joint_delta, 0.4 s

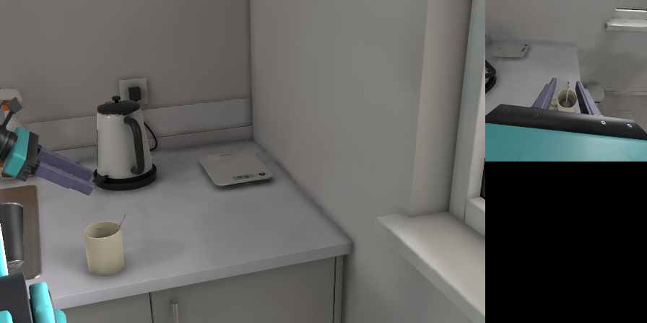R joints -95 97 69 -57 -99 94, 222 579 210, 83 -1 -56, -8 -99 -9, 50. Torso joints 680. Camera 173 -689 756, 27 88 -38, 95 -30 -2

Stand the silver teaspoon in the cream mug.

R497520504495491500500
